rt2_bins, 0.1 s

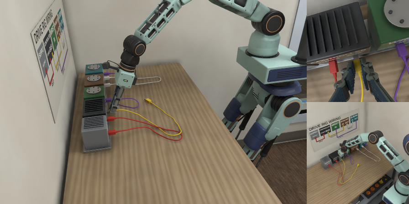R 743 105 58, 39 1 -92, 1 -100 -1, 15. Base. Camera 736 1088 649, -14 -85 -51, -98 19 -3

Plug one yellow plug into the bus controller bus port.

0 130 128 128 128 127 128 254 128 128 128
